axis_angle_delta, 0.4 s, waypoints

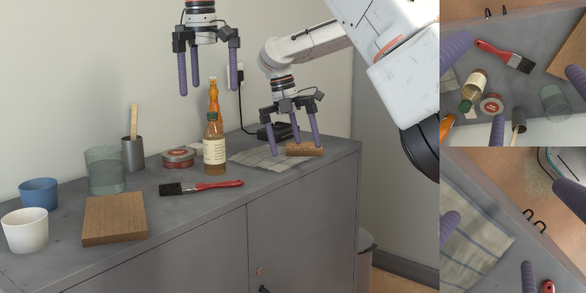R 600 -277 75, -23 -4 -97, -97 2 23, 116. L 663 8 275, 0 0 -100, 0 100 0, 116. Camera -47 780 447, 63 -72 -29, -76 -65 -5

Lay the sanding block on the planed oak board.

right position: 5.8 -14.3 3.5; rotation: 0.28 -0.95 0.16 20.2
left position: 0.0 0.0 0.0; rotation: -0.80 -0.43 -0.41 0.1
